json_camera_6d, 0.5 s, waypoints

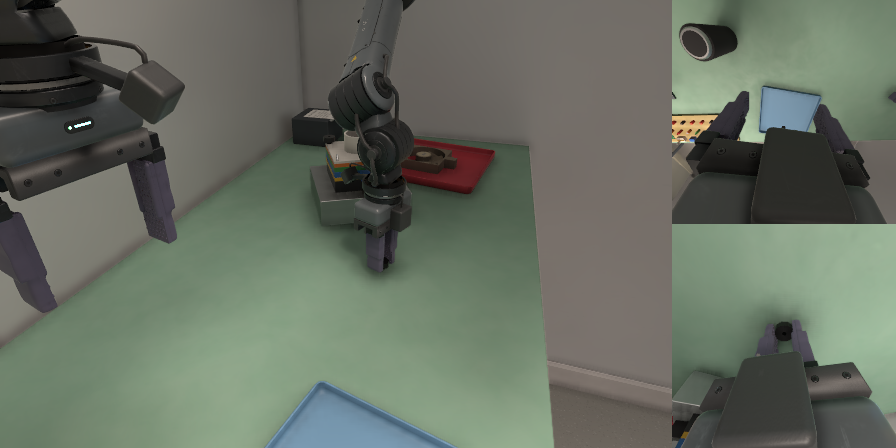R 79 62 752, 2 87 49, -67 38 -64, 24. L -182 24 337, 2 87 50, 53 -43 73, 94. Base. Camera 453, -2 -87 -50
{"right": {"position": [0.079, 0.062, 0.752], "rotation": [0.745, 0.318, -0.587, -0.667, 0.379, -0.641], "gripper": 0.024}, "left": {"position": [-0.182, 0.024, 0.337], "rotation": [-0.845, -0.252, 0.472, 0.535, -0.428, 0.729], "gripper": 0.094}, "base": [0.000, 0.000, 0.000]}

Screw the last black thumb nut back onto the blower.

{"right": {"position": [0.061, -0.016, 0.766], "rotation": [0.999, -0.036, 0.028, 0.042, 0.492, -0.869], "gripper": 0.000}, "left": {"position": [-0.182, 0.024, 0.337], "rotation": [-0.845, -0.252, 0.472, 0.535, -0.428, 0.729], "gripper": 0.094}, "base": [0.000, 0.000, 0.000]}
